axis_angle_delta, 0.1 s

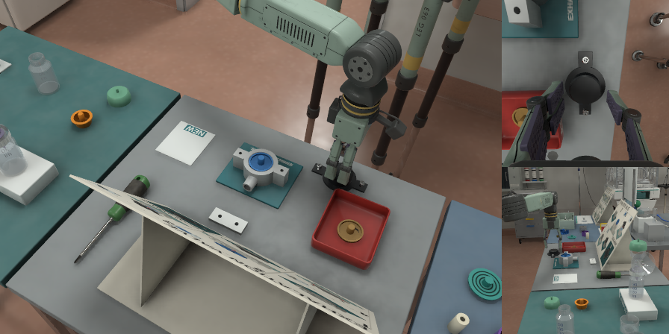R 556 272 54, 0 0 -100, -95 -33 0, 59. Camera 1087 562 734, -44 -46 -77, -74 68 2

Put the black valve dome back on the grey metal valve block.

position: 0.0 0.0 -1.8; rotation: 0.02 0.03 -1.00 0.4
